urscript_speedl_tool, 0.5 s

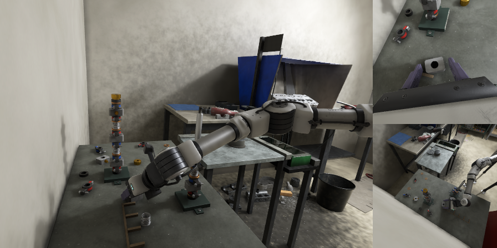R -131 377 567, -49 71 50, 71 0 70, 65. Base. Camera 1167, 2 25 97, 100 -8 0

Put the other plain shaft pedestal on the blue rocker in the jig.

speedl(in_tool([0.001, 0.001, 0.017, 0.01, 0.00, 0.01]), a=5)
rq_move(196)
set_base([0.000, 0.000, 0.000])
